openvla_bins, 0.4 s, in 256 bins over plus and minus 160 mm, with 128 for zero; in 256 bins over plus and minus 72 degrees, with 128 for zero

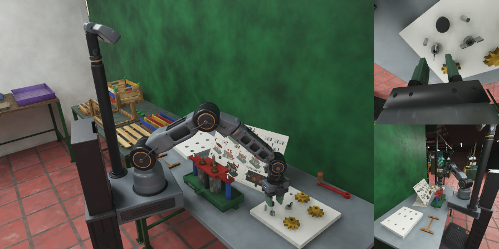R 371 326 1252, 6 91 40, 96 -16 22, 38. Base. Camera 918, -7 -91 -40

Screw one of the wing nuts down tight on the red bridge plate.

126 140 132 128 122 126 103 128 128 128
